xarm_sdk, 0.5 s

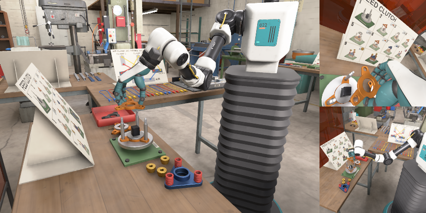R 556 -403 155, 0 1 -100, 37 -93 -1, 50, tips 15 16 124, 21 84 125, 4 79 125, -12 75 122, -28 77 110. Base. Camera 1135 -44 373, -87 -38 -33, -40 92 1
arm.set_servo_cartesian([556.0, -402.6, 154.7, -179.6, 0.1, 21.7])
arm.set_gripper_position(440)
arm.move_thumb(14.6, 16.4, 124.3)
arm.move_index(21.0, 83.7, 125.4)
arm.move_middle(3.6, 78.6, 124.7)
arm.move_ring(-12.3, 75.3, 121.9)
arm.move_little(-28.0, 77.2, 109.6)
base.move(0.0, 0.0, 0.0)

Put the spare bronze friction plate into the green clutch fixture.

arm.set_servo_cartesian([576.8, -373.9, 143.5, -179.9, 0.0, 13.2])
arm.set_gripper_position(312)
arm.move_thumb(16.7, 37.8, 120.1)
arm.move_index(20.4, 65.9, 123.5)
arm.move_middle(3.8, 73.3, 123.7)
arm.move_ring(-12.3, 75.1, 121.8)
arm.move_little(-28.0, 77.1, 109.6)
base.move(0.2, 0.0, 0.0)
